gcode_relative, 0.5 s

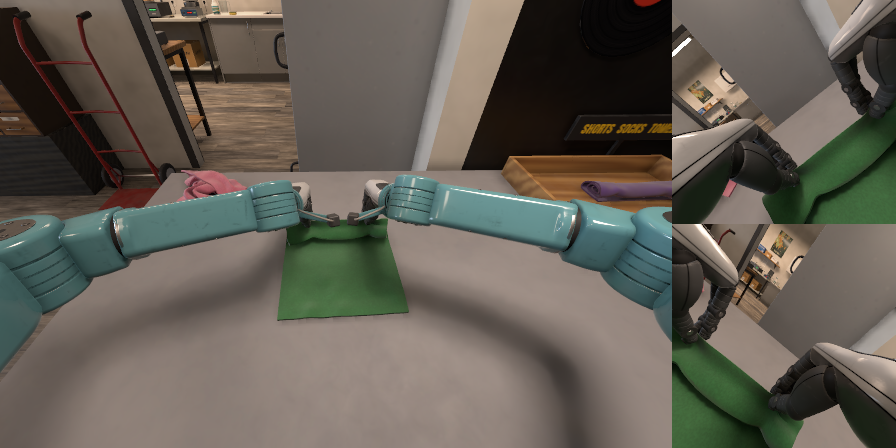R 647 -75 879, 25 11 -96, 97 5 25, 0, tips 16 37 125, 22 50 126, 6 50 126. L 638 68 879, 25 -8 -96, -97 -6 -25, 0, tips 16 -37 125, 22 -52 126, 7 -52 126. Base. Head 0 43. Camera 186 0 1283, 73 0 -68, 0 -100 0

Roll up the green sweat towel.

T1 G91 G1 X-12.0 Y-0.7 Z-0.5 A0.7 B-15.3 C-0.1 S0.3
T2 G91 G1 X-11.4 Y-0.3 Z-0.4 A0.9 B-15.3 C-0.2 S0.0
